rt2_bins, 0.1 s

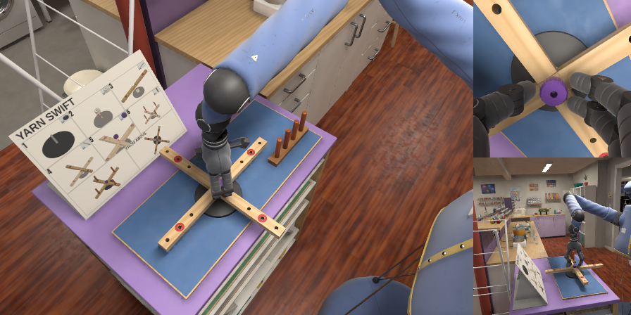R 721 119 93, 0 1 -100, -72 69 0, 37, tips 0 -31 176, 15 29 178, -15 30 178. Camera 408 523 908, 31 -50 -81, -85 -53 0

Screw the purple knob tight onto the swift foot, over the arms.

0 129 128 128 128 128 166 191 128 128 128 128 128 128 128 128 128
